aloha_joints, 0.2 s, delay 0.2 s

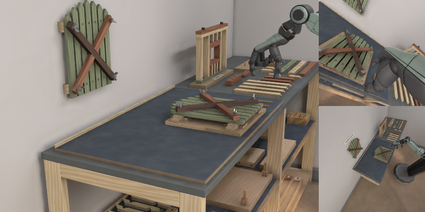R joints 34 -5 121 2 -79 -3, 466 -223 185, 0 0 -100, 87 -50 0, 47, tips 20 11 149, 20 102 149, 8 53 90, -13 49 80. Torso joints 837. Base. Camera 726 1496 580, 9 -95 -29, -100 -8 -2
[0.585, -0.093, 2.110, 0.039, -1.376, -0.055, 0.41, 0.020, 0.011, 0.149, 0.020, 0.102, 0.149, 0.008, 0.053, 0.090, -0.013, 0.049, 0.080, 0.837, 0.000, 0.000, 0.000]

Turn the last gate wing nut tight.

done
